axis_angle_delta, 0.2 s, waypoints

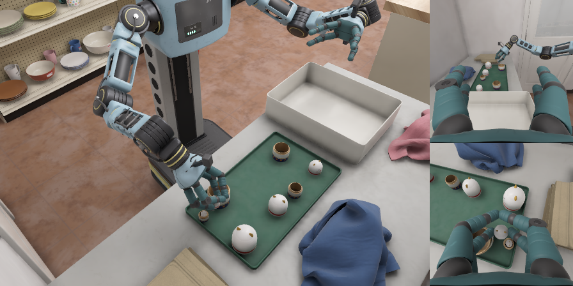R 662 -373 892, 63 30 -72, 42 -91 0, 0, tips 19 -9 127, 19 3 125, -19 17 130, -19 -18 130. L 545 152 1054, 14 -99 -7, -99 -14 -3, 112, tips 19 66 131, 19 -66 131, -19 -66 131, -19 66 131. Camera 1036 -665 1589, -55 42 -72, 63 78 -2

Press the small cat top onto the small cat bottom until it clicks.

right position: -1.1 -1.9 -1.6; rotation: 0.01 0.01 1.00 4.5; gripper: 0.9; thumb: 0.0 -0.7 0.3; index: 0.0 1.0 0.5; middle: 0.0 -0.5 -0.2; ring: 0.0 0.5 -0.2
left position: 0.0 0.0 0.0; rotation: -0.62 -0.78 0.10 0.1
